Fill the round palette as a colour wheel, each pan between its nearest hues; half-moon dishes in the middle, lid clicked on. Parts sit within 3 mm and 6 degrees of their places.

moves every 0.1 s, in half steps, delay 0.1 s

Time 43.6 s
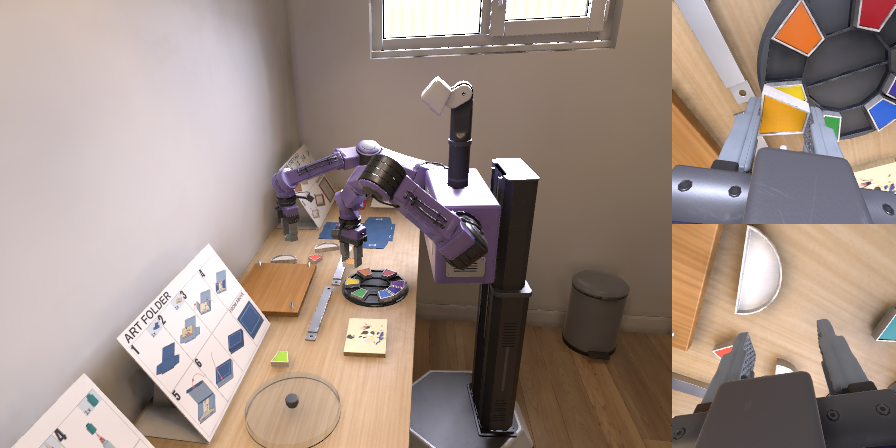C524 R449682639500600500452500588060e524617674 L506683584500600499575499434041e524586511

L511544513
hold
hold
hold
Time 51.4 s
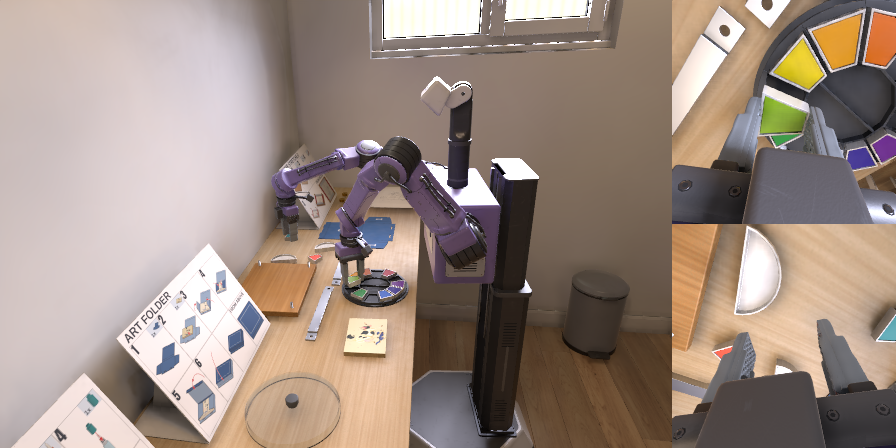C524 R449682639500600500452500588060e524617674 L504690569500600499594500533041e533577515

hold
hold
L500518500
L499536498
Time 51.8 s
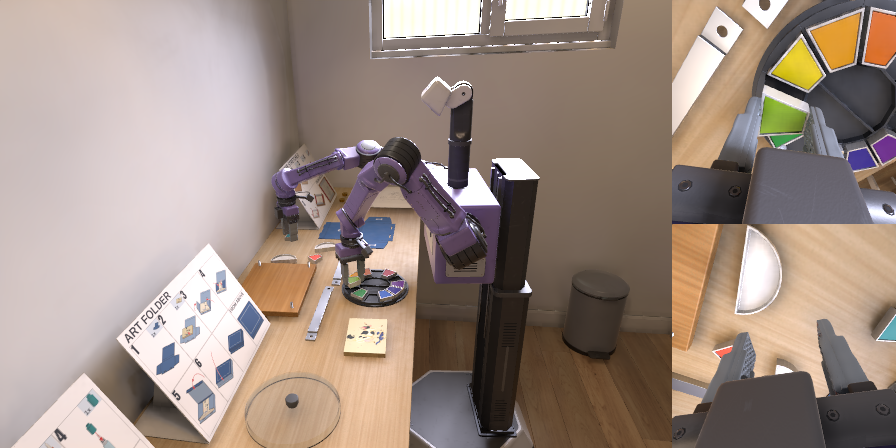C524 R449682639500600500452500588060e524617674 L505690569500600500594500533041e533577515

L499544498
L500534500
L500520500
hold
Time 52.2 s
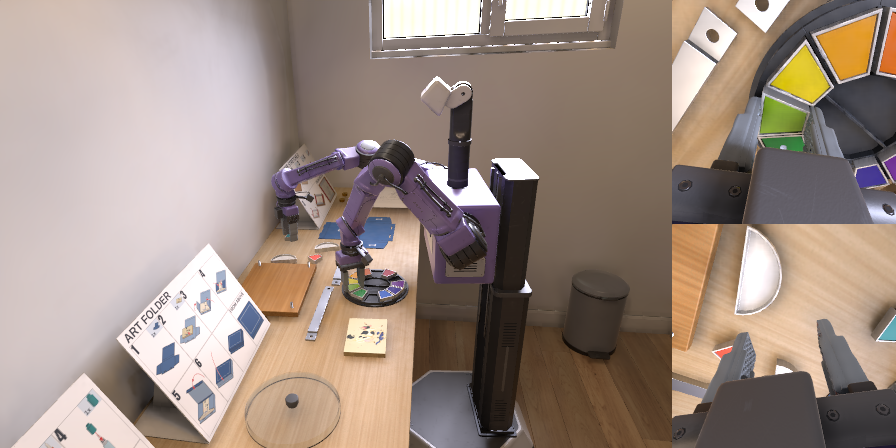C524 R449682639500600500452500588060e524617674 L504697569500600499594500533041e530580519

hold
hold
hold
R496500529500508500500 L500500500500500500518
R492502562500518500500 L499496498
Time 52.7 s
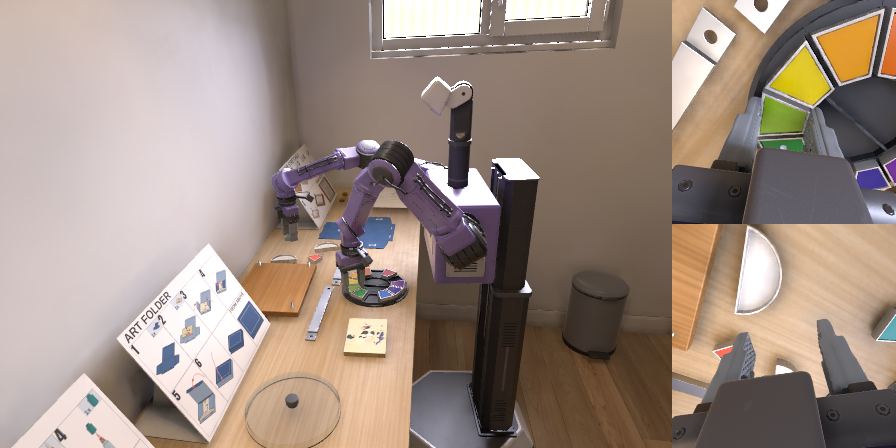C524 R449682639500600500452500588060e524617674 L504698569500600500594500533041e530580519

R487504604500536500500 L495470498
R486506629500550500500e518512533 L482440495
R484510643500560500500e515520531 L446422484
R485518640500558500500 L407424467
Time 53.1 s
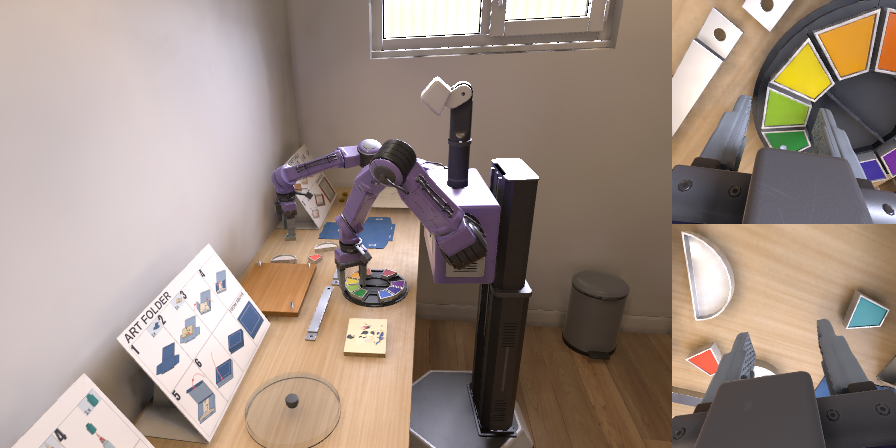C524 R447683655500600500470500595060e527618678 L503693568500600500594500533059e532578516

R488528610500546500500 L373448452
R491534573502530499500 L361474447502500499500e457542461
R495526536 L378490454e457542474
L408496466e467534487
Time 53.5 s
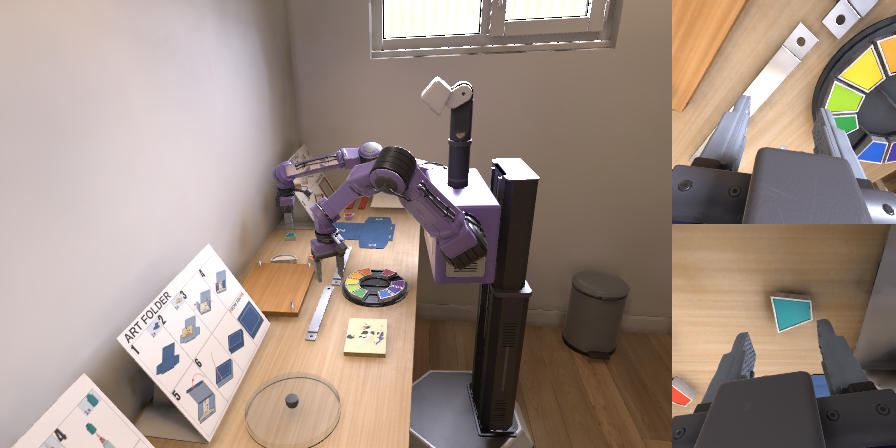C524 R445687676500600500500500600060e528622681 L483682561501600500594499533059e528582507

R501500502501500502500 L448498480e481518498
Le494508501
hold
hold
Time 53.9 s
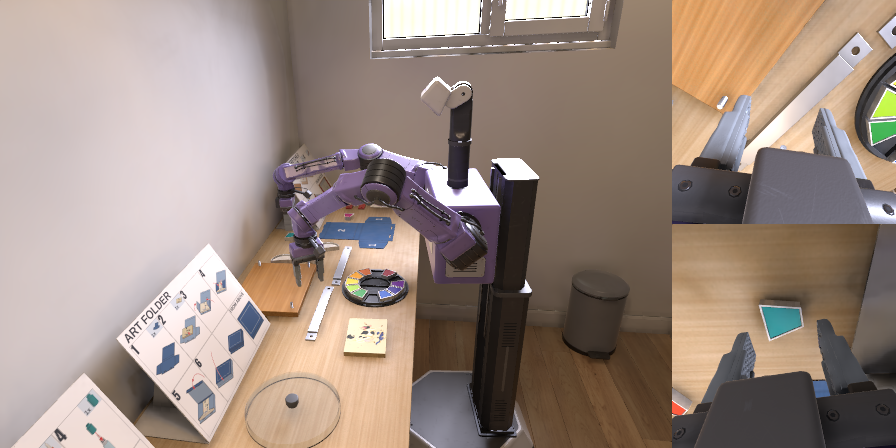C524 R444688677500600500502500600060e528623681 L471682557501600501594499533059e524586505

hold
hold
hold
R499524498
R498548496
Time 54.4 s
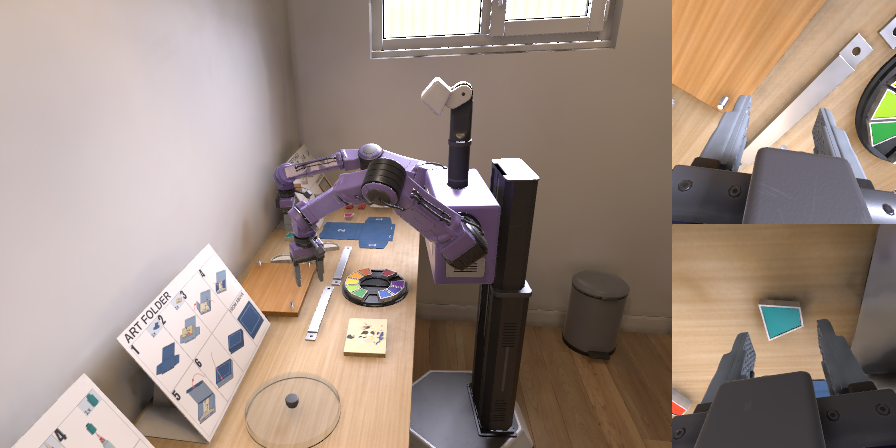C524 R444688678500600500502500600060e528623681 L471682557500600501594500533059e524586505

R498560496
R497552499500498500500
R500532500
hold
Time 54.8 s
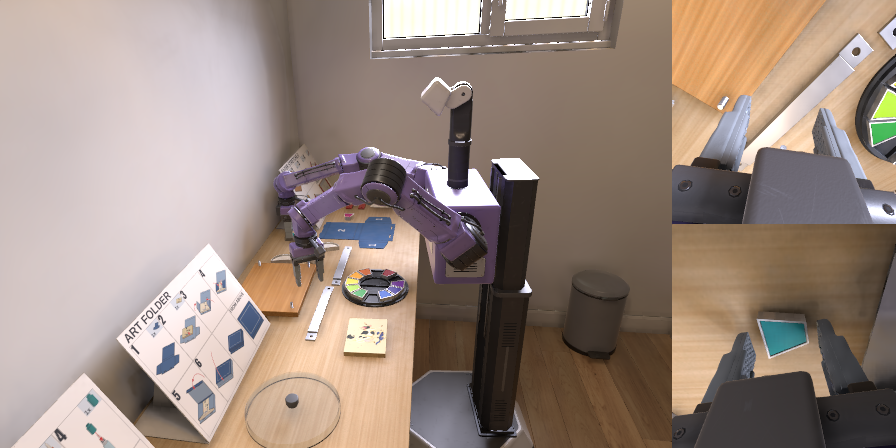C524 R444698677500600500502500600060e526626680 L471682557500600501594500533059e524586505

hold
hold
hold
R500500500500500500460
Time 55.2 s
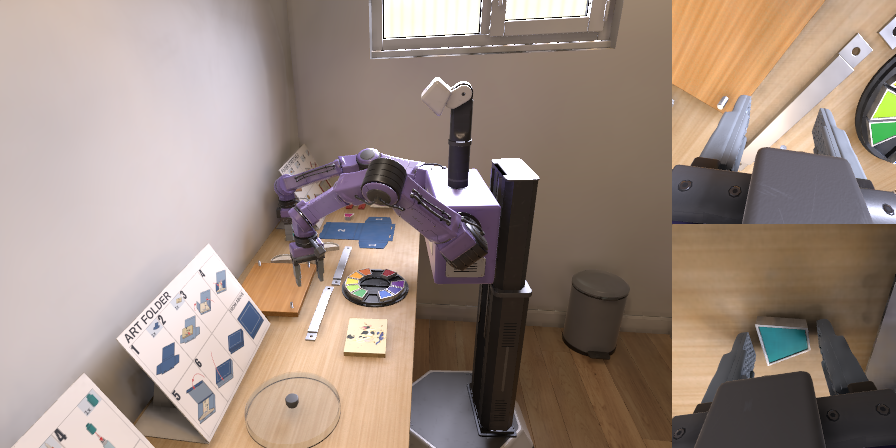C524 R444699677500600500501500600060e526627680 L471682557500600501594500533059e524586505

R500500500500500500460
R500500500500500500460
R500500500500500500490
R500484500500500500490
R500458500500500500490
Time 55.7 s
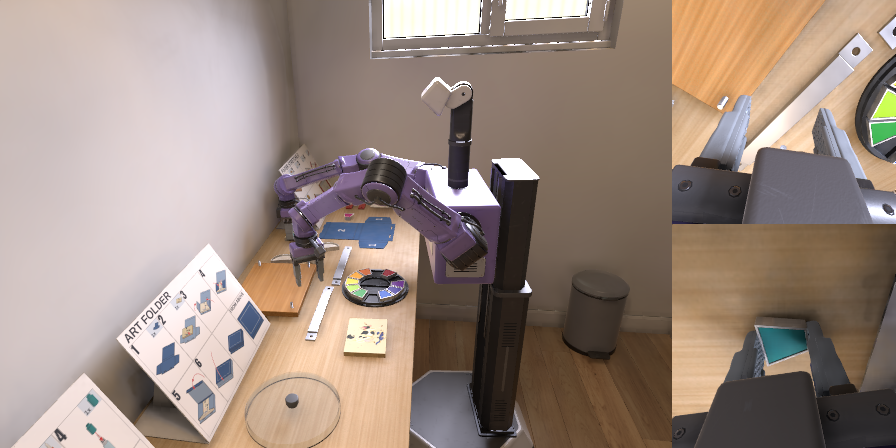C524 R444699677500600500501500600042e526627680 L471682557500600501594500533059e524586505

R505422493500502500500e512466507
R516390477e519454513
R533390449500502500500e528442517
R552416415499504498500e536442520
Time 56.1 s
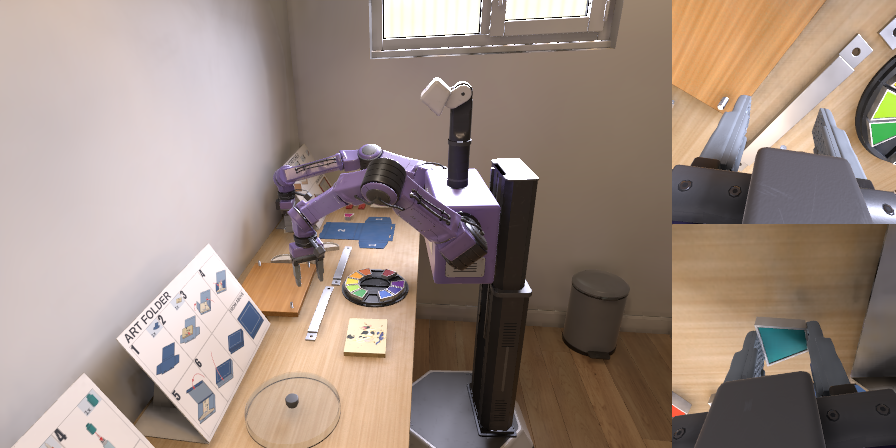C524 R445687676500600500502500600042e528622682 L471682557500600501594500533059e524586505

R571452389499504498500
R577478374499504498500
R582494370499504498500
R583500367499506498500e513468496
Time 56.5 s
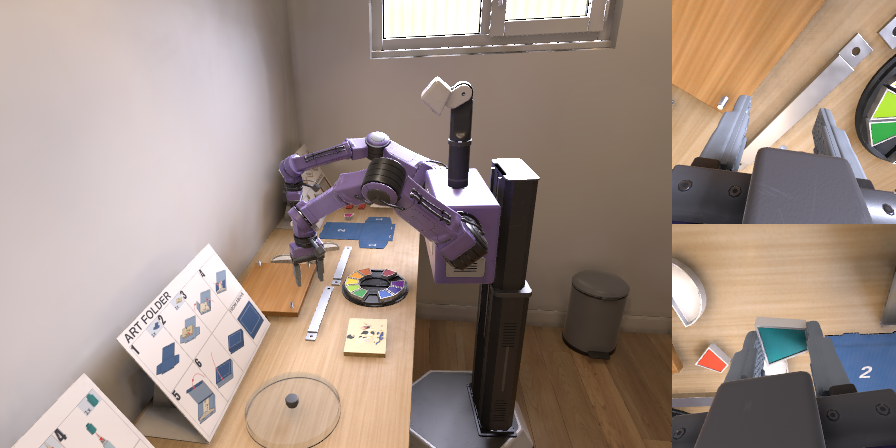C524 R457676655499600501505499600042e536610685 L471682557500600501594500533059e524586505

R583502367499506498500e506472488
R583502367499506498500e499472479
R581500368499506498500e493466468
R583500367499506498500e489466459
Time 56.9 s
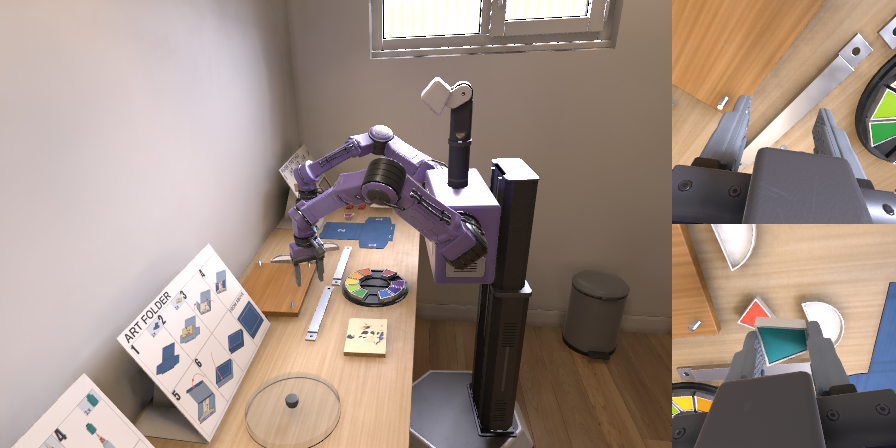C524 R472676631499600501508499600042e536604682 L471682557500600501594500533059e524586505

R583500367497506499500
R583502367497506499500
R582500370499506498500e480464430
R582502370499506498500e478468422
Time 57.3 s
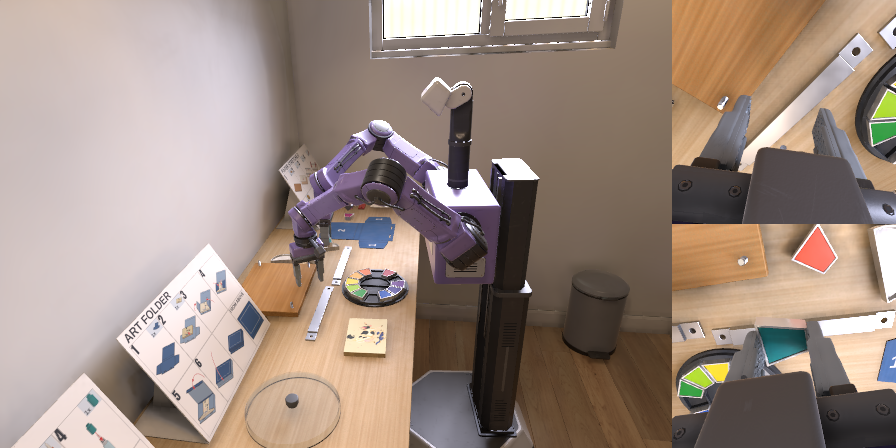C524 R487676607499600501512499599042e533597671 L471682557500600501594500533059e524586505

R581500368e479470415
R583502367497504499500e484472406
R583502367499504498500e487476398
R584506369499506498500e490482392
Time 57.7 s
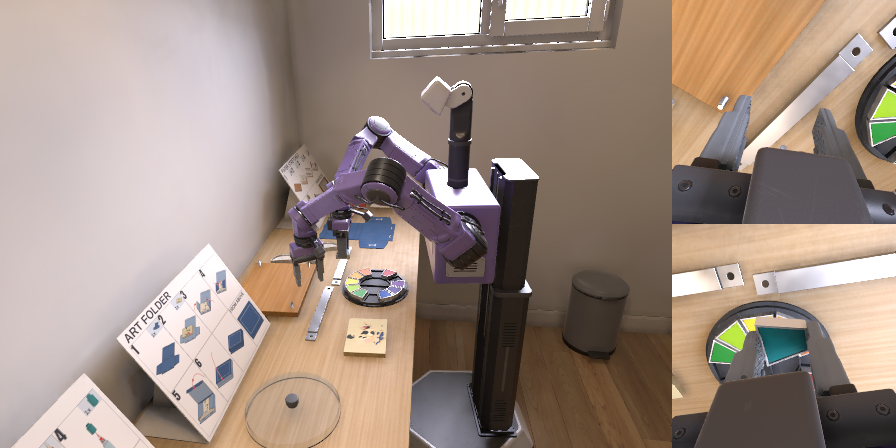C524 R500676586500600501515499599042e531593659 L471682557500600501594500533059e524586506

R579522373e491492389
R573548383497504499500e489506390
R557568411e487520404
R536570445e486526434
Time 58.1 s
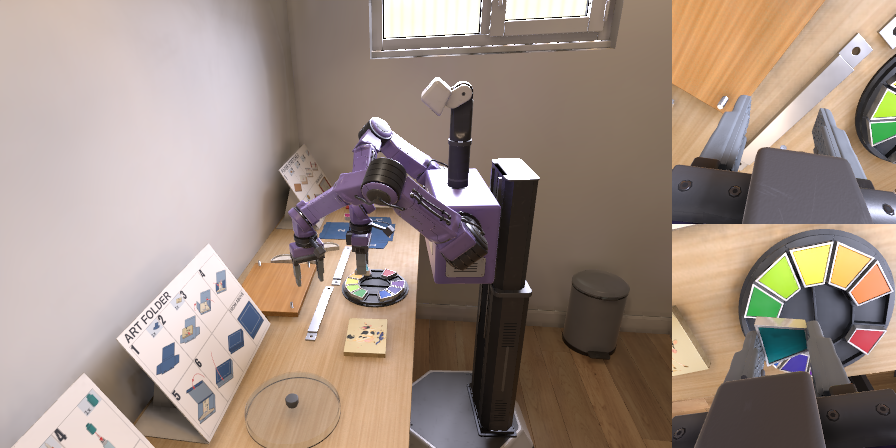C524 R514680564500600501518499598042e529591638 L471682557500600501594500533059e524586506

R515556475e489522463
R505530491e493512486
Re497504495
hold
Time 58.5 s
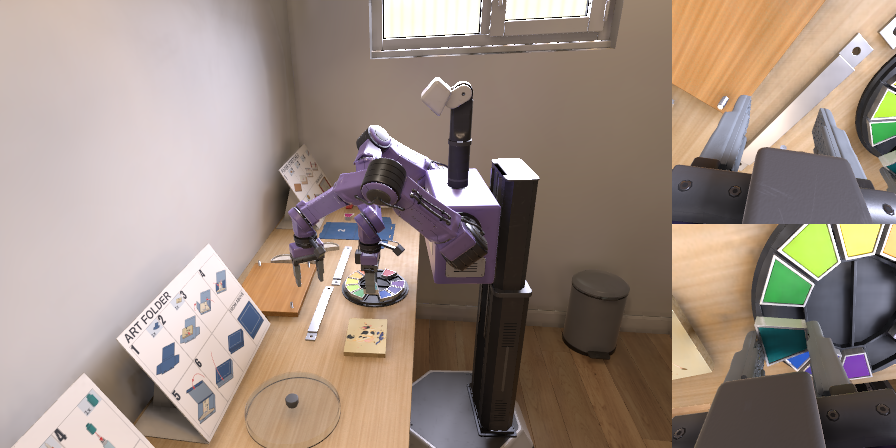C524 R518690556500600500518500598042e527594629 L471682557500600501594500533059e524586505

hold
R501520502
R501538502
R501544502
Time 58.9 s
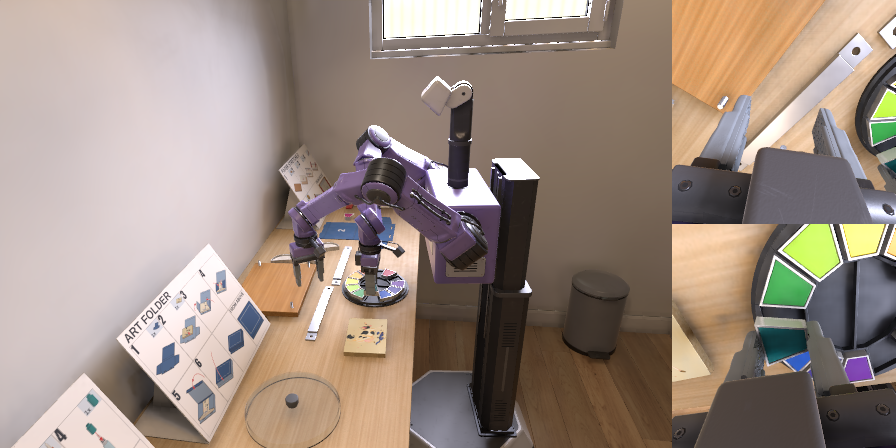C524 R518692557500600500518500598042e527594629 L471682557500600501594500533059e524586505

R500534500e491518491
R500520500
hold
hold
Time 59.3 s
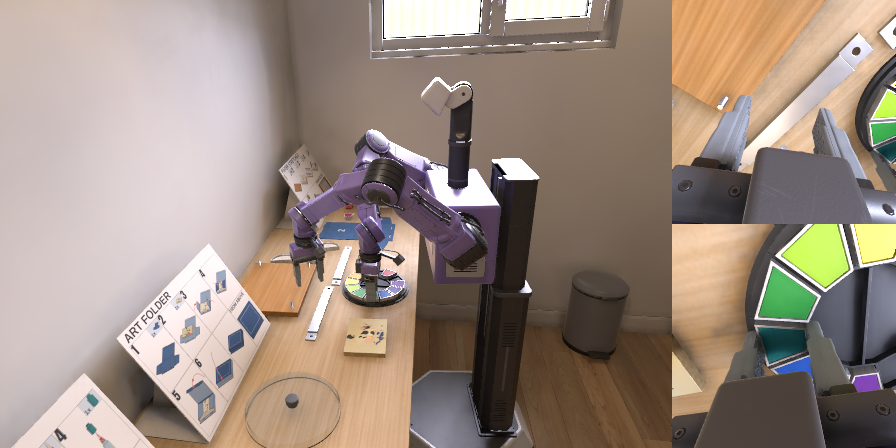C524 R518698557500600500518500598042e525598627 L471682557500600501594500533059e524586505

hold
R500500500500500500518
hold
hold
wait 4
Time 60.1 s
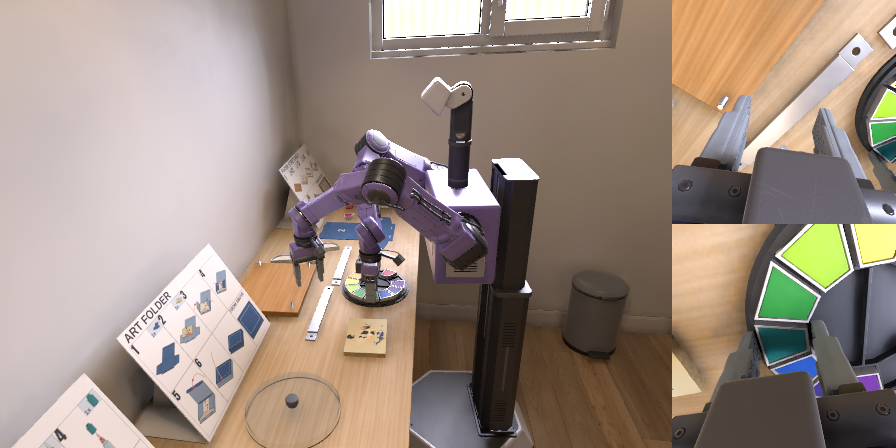C524 R518698557500600500518500598060e525598627 L471682557500600501594500533059e524586505

hold
R501486502
R499460503500498500500
R490430516500484500500e508478540
R475404536500458500500e504482573
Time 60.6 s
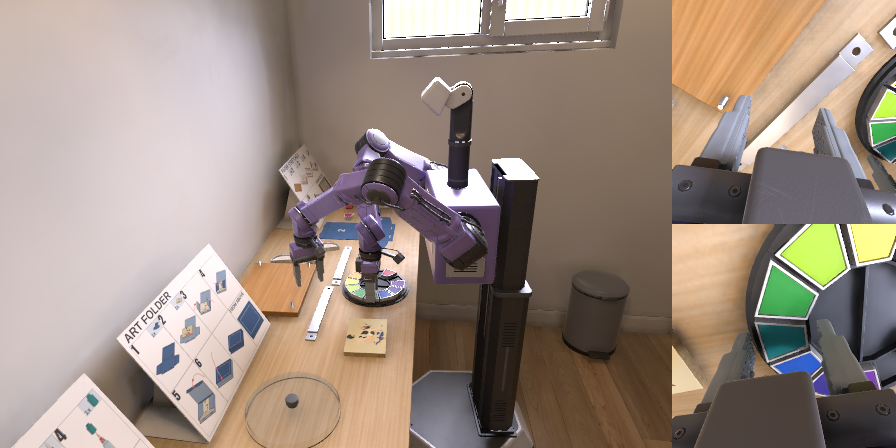C524 R518694557500600500517500599060e526595630 L471682557500600501594500533059e524586505

R455410568500430500500e494500603
R437438596500410500500e487526621
R426472613501398502500e483550626
R422492615501392502500e486564620
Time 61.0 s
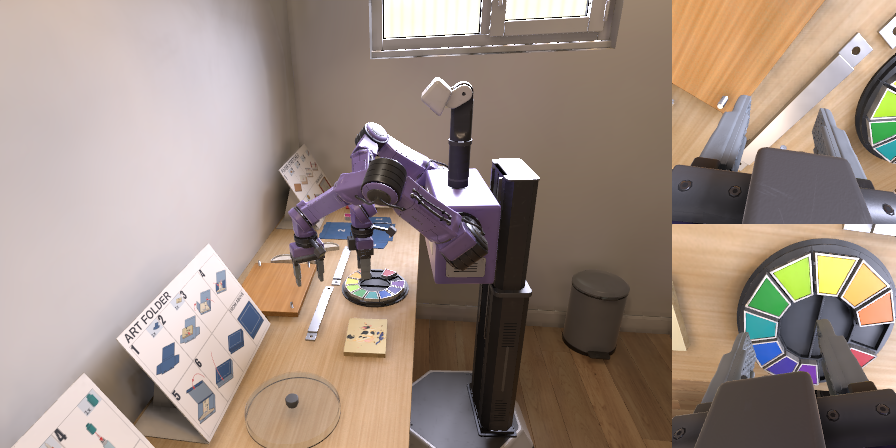C524 R511680567500600500481500598060e526595645 L471682557500600501594500533059e524586505

R425500611503390501500e494568607
R429502607503388501500e502570597
R431502606503388501500e509570589
R429502607501388502500e514568580
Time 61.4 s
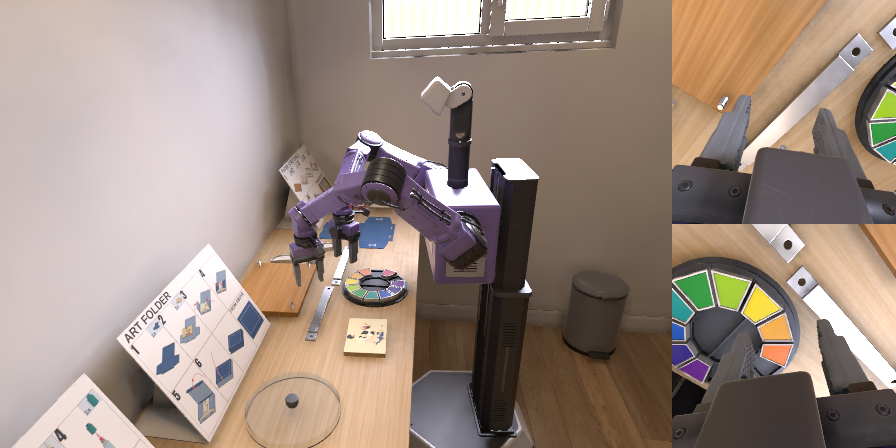C524 R498678587500600499423500564060e524608666 L471682557500600501594500533059e524586505

R426504611501390502500e518564571
R426504613501390502500e521562563
R425512616503394501500e521562554
R423526617503402501500e518562542
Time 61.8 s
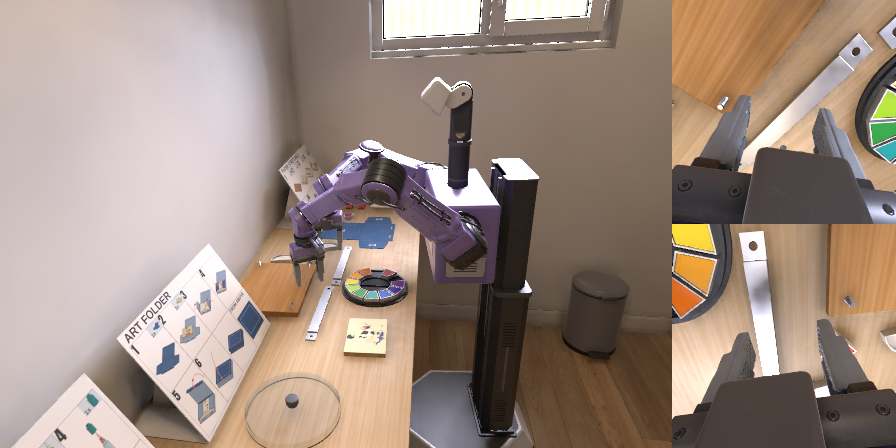C524 R484679607500600499400500498060e527620680 L471682557500600501594500533059e524586505

R436542597503420501500
R457554567501444502500
R478546533501466502500
R492528511
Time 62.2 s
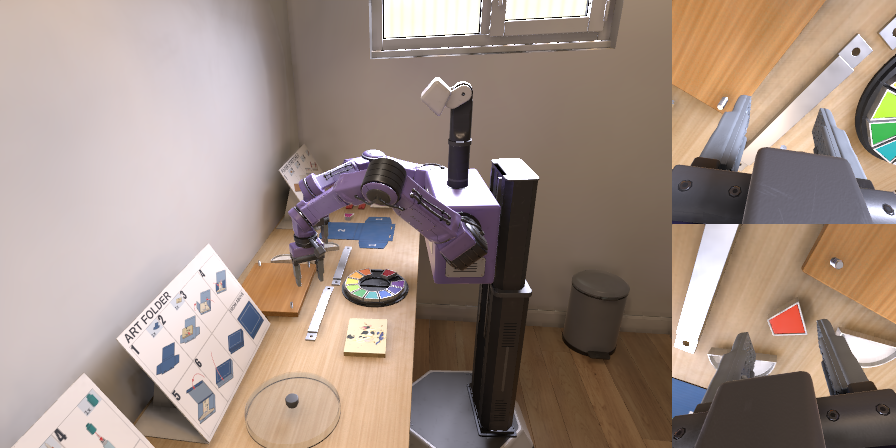C524 R473685625500600500415500448060e530630686 L471682557500600501594500533059e524586505

hold
R500502500
R500500500500500500500
hold
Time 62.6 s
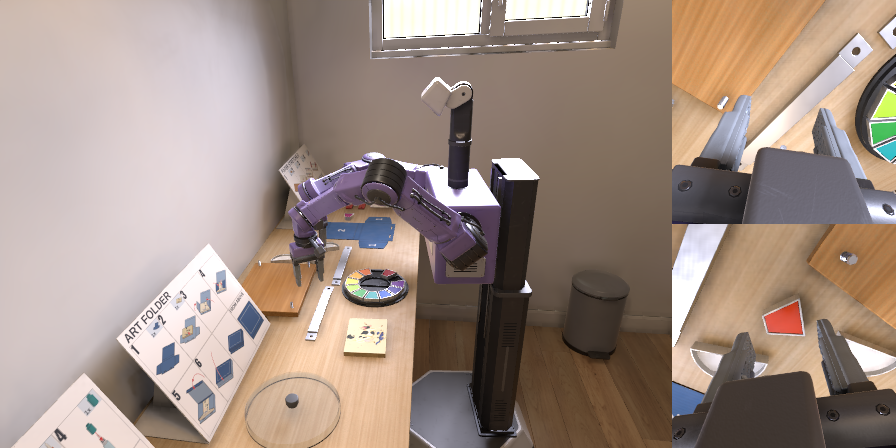C524 R472689627500600500419500442060e530632687 L471682557500600501594500533059e524586505

hold
R500524500
R501548502
R503560501500498500500e499532503
R500550500e500530500
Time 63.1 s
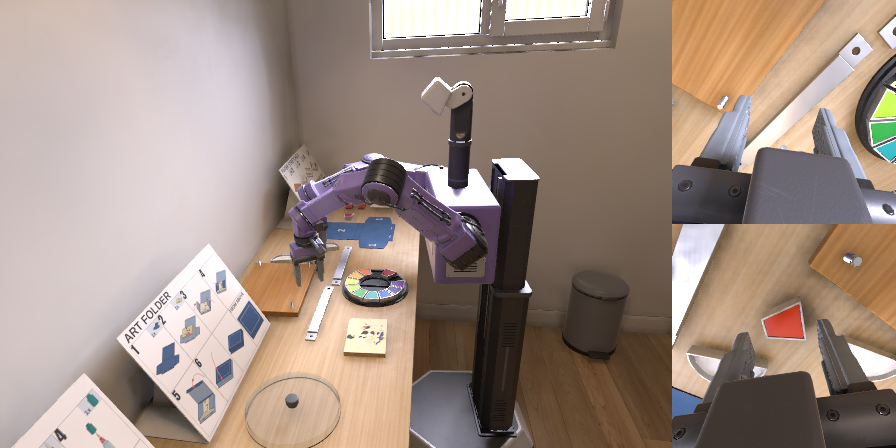C524 R472694627500600500419500442060e530635687 L471682557500600501594500533059e524586505

R500530500
hold
hold
hold
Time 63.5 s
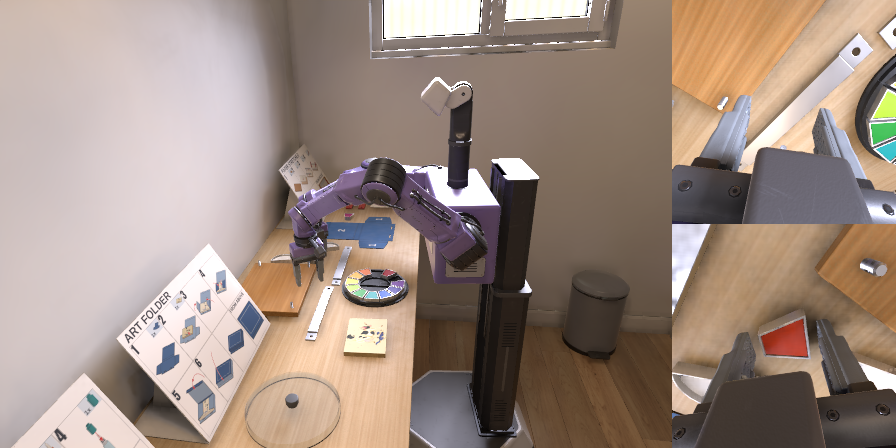C524 R472699627500600500419500441060e530637687 L471682557500600501594500533059e524586505

R500500500500500500460
R500500500500500500460
R500500500500500500460
R500500500500500500490
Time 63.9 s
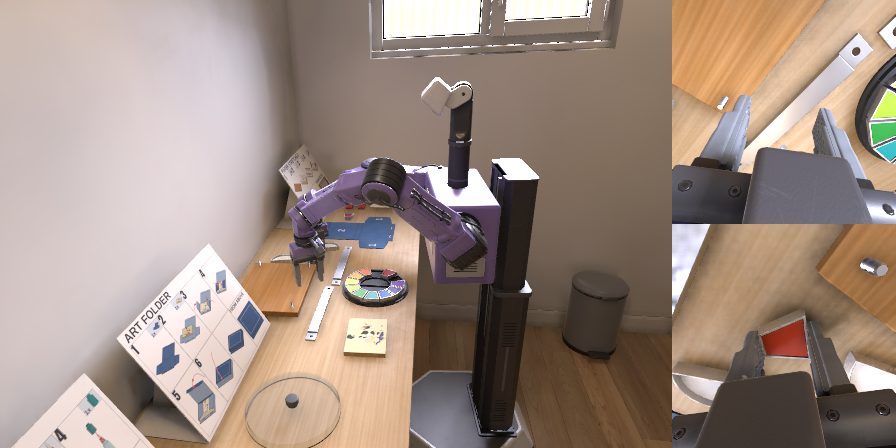C524 R472699627500600500419500441042e530637687 L471682557500600501594500533059e524586505

R502494499500502500490
R502468499500504500490
R505436496500512500500
R525406483500542500500e506448504
R551394467499578498500
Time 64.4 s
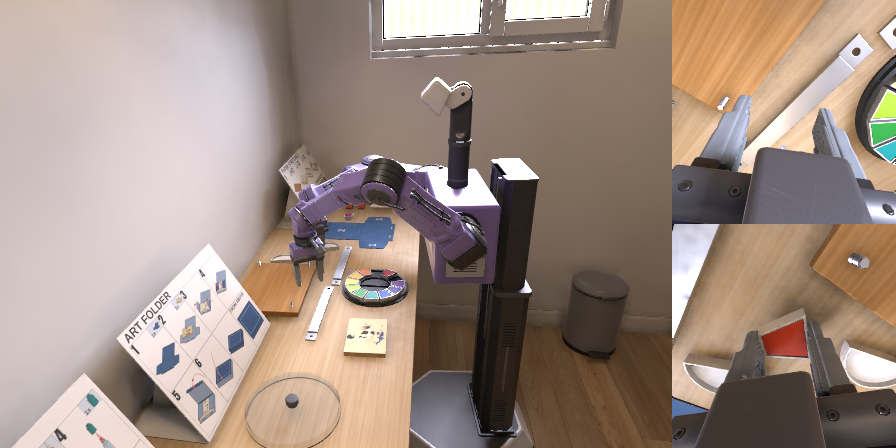C524 R473690626500600500414500450042e531632687 L471682557500600501594500533059e524586505

R577416452499604498500
R592450443499614498500e514430498
R597482438501618497500e510444493
R595496439501618497500e506450488
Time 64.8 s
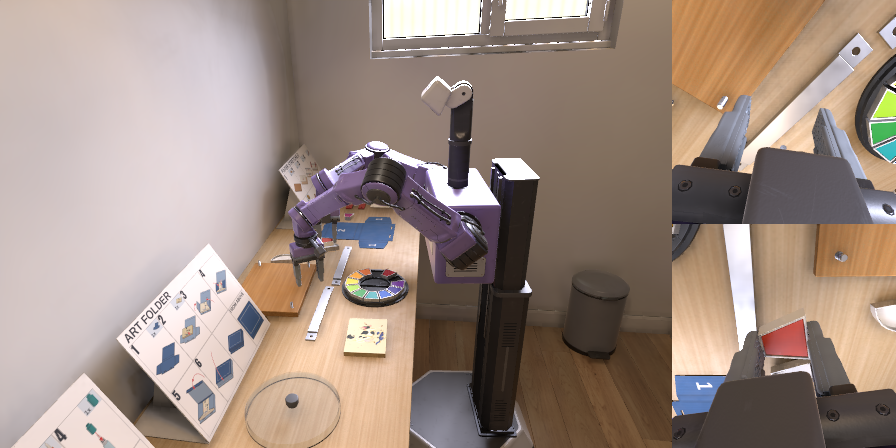C524 R486678618499600500400499506042e533622688 L471682557500600501594500533059e524586505

R594500442498618496500
R594500442499618498500
R598502440499620498500e503434465
R599508437499620498500e501434455
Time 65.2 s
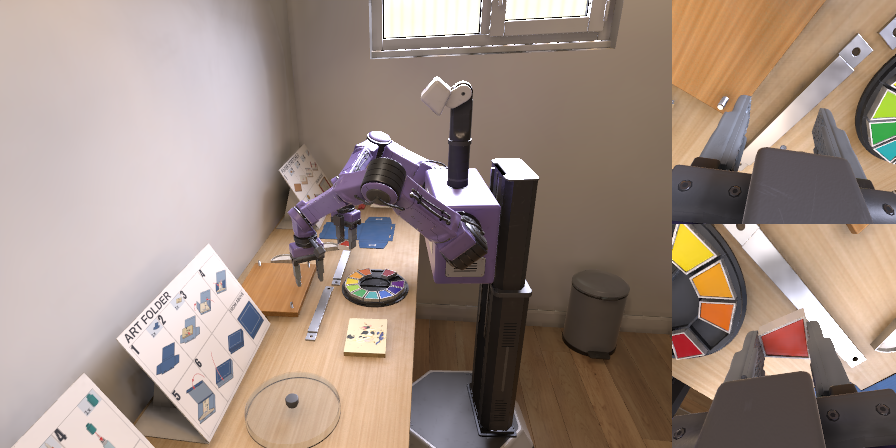C524 R505678606499600500439499579042e534608683 L471682557500600501594500533059e524586505

R602524436499618498500e497436444
R600540436499612498500e491440431
R579556451499588498500
R550560470497562499500
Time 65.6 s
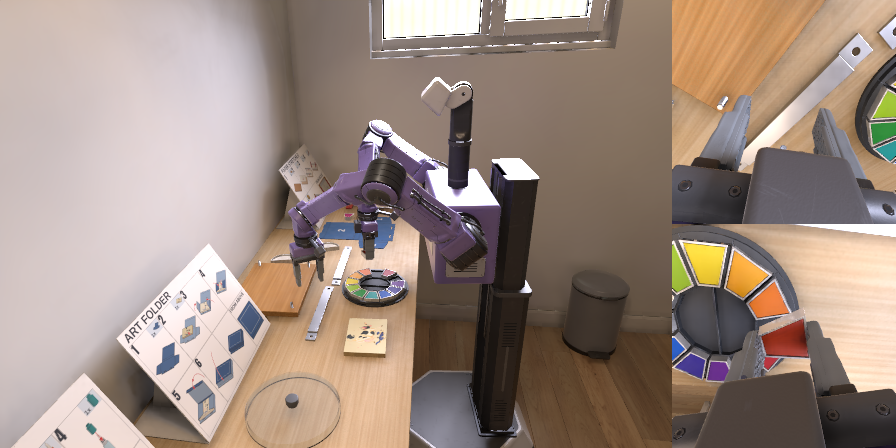C524 R522684595499600501504499600042e533597671 L471682557500600501594500533059e524586505

R523544487497534499500
hold
hold
R501500502
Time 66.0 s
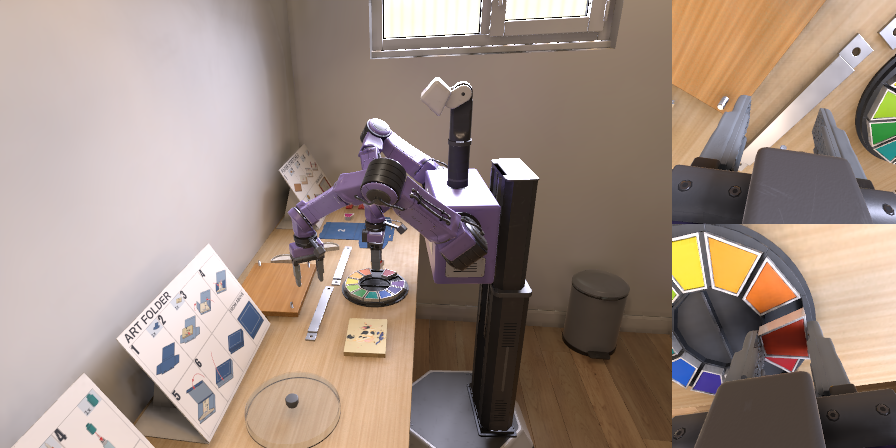C524 R525690593500600500518500598042e532596667 L471682557500600501594500533059e524586505

hold
R500504500
R500520500
R502538499500498500500e481518489
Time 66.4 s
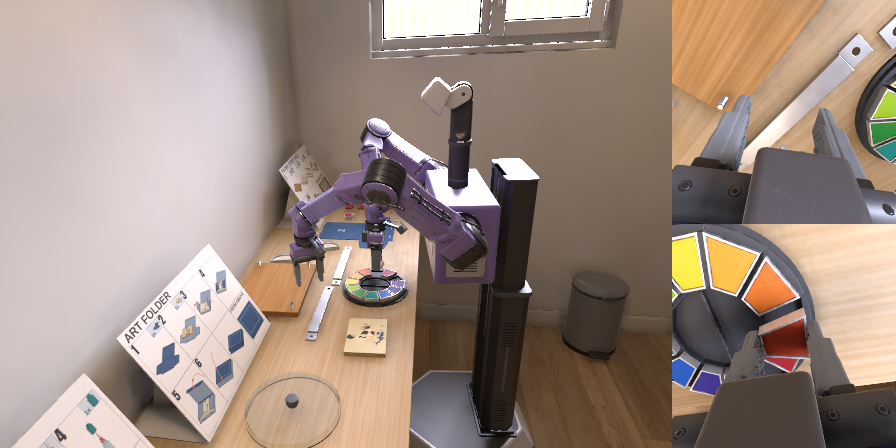C524 R525691593500600500518500598042e531597667 L471682557500600501594500533059e524586505

R502542499e479522488
R502534499e484518490
R500520500e491510495
R500508500500500500500
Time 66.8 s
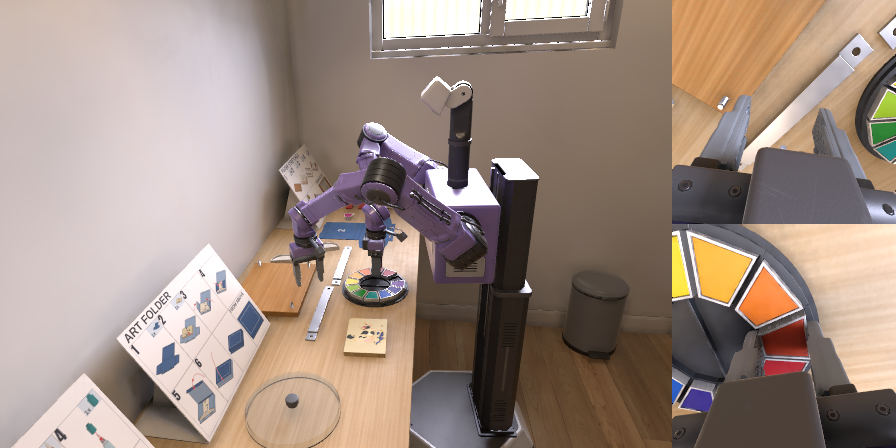C524 R525697593500600500517500598042e528600666 L471682557500600501594500533059e524586505

hold
hold
R500502500500500500518
hold
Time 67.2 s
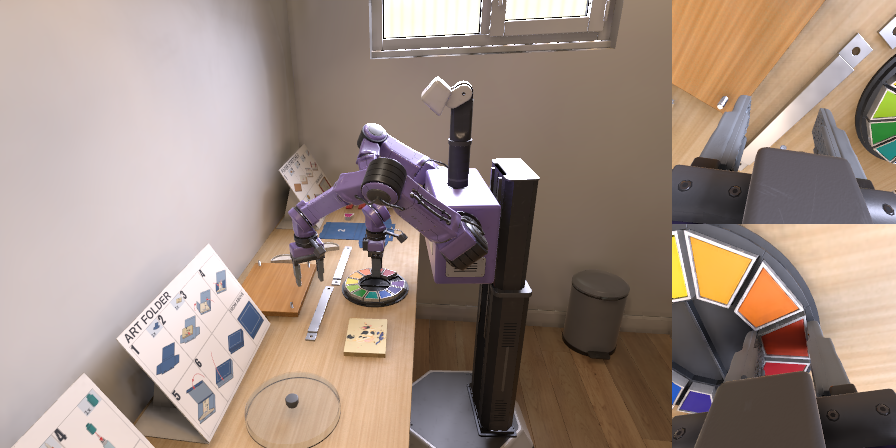C524 R525698593500600500518500598042e528600665 L471682557500600501594500533059e524586505

hold
hold
R500494500
R501472502
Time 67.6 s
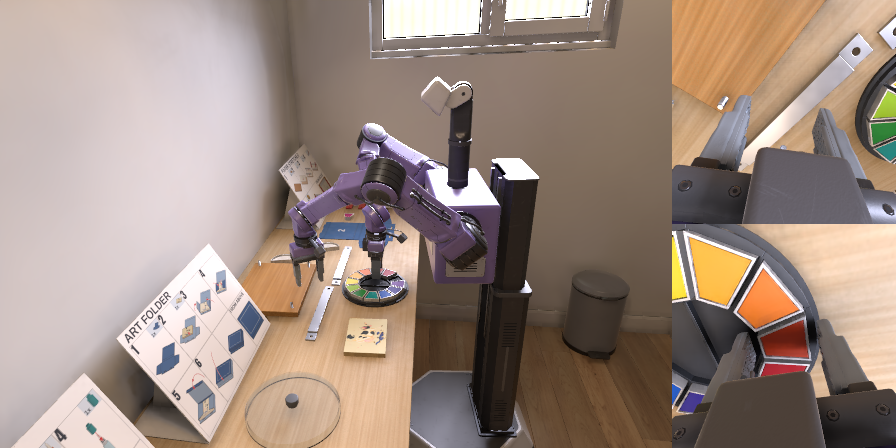C524 R525698593500600500518500598060e528600665 L471682557500600501594500533059e524586505

R499444507500494500500
R496414529500478500500e545482558
R490402558500456500500e562498592
R484422596500436500500e575530624
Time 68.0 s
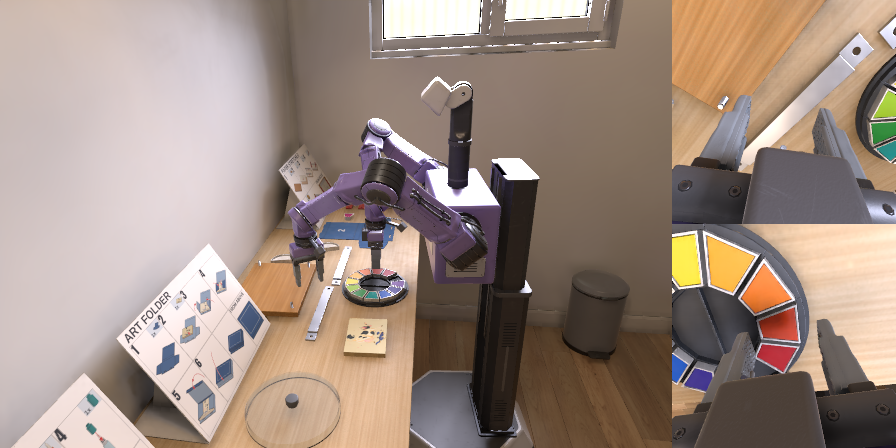C524 R525687596499600500509500600060e532597670 L471682556500600501594500533059e524586505

R479454628500424500500e585560637
R476482644502412499500e595586634
R476496649502404499500e605596618
R476502649503398501500e613600597
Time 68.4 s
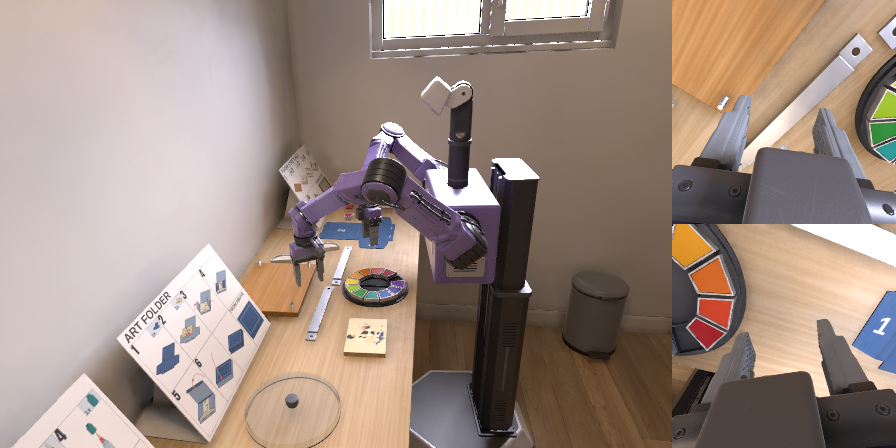C524 R521678619499600499461501592060e548606694 L471682557500600501594500533059e524586505

R476502649503394501500e612596573
R477502646503390501500
R478502644504390500500
R477502642505390502500
